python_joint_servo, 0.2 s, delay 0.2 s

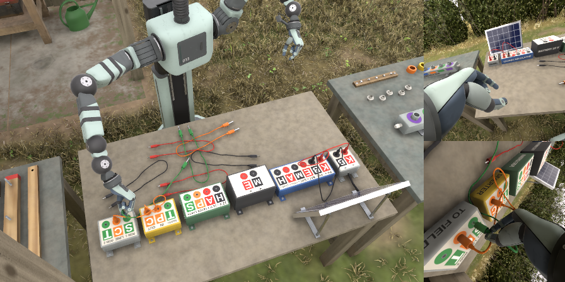R joints 128 70 21 74 13 -16 -148, 558 -575 107, 49 -53 -69, 55 80 -22, 0, tips 13 34 105, 14 45 106, 6 36 60, -8 34 54. L joints 170 20 -68 127 -56 -24 -23, 346 374 252, 6 -54 -84, -99 -12 0, 14, tips 13 -20 104, 13 -58 105, 6 -37 62, -9 -34 55. Torso joints 713. Base. Camera 1144 -575 1238, -49 32 -81, 56 83 0
right.servo_j([2.241, 1.230, 0.371, 1.290, 0.221, -0.280, -2.590])
right.gripper.move(0.000)
right.move_thumb(0.013, 0.034, 0.105)
right.move_index(0.014, 0.045, 0.106)
right.move_middle(0.006, 0.036, 0.060)
right.move_ring(-0.008, 0.034, 0.054)
left.servo_j([2.959, 0.350, -1.179, 2.218, -0.985, -0.424, -0.399])
left.gripper.move(0.014)
left.move_thumb(0.013, -0.020, 0.104)
left.move_index(0.013, -0.058, 0.105)
left.move_middle(0.006, -0.037, 0.062)
left.move_ring(-0.009, -0.034, 0.055)
torso.move(0.713)
base.move(0.000, 0.000, 0.000)

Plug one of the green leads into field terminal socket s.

right.servo_j([2.169, 1.227, 0.377, 1.271, 0.163, -0.281, -2.578])
right.move_thumb(0.015, 0.052, 0.097)
right.move_index(0.018, 0.026, 0.098)
right.move_middle(0.006, 0.036, 0.057)
right.move_ring(-0.008, 0.034, 0.051)
left.servo_j([2.958, 0.347, -1.174, 2.219, -0.984, -0.422, -0.395])
left.move_thumb(0.013, -0.021, 0.104)
left.move_middle(0.005, -0.037, 0.062)
